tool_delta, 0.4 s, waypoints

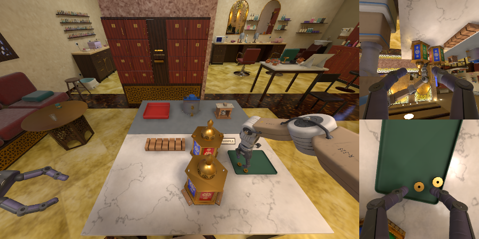R 376 654 408, 16 99 5, 18 2 -98, 42, tips 0 -30 146, 0 29 147. L -366 387 149, 79 57 22, -26 0 97, 49, tips 0 33 146, 0 -32 147. Base. Camera 707, 0 63 78, 100 0 0

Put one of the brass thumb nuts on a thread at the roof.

R499501508500501499501t500500500i500500500 L500500500500500500501t500500500i500499500 B500500500
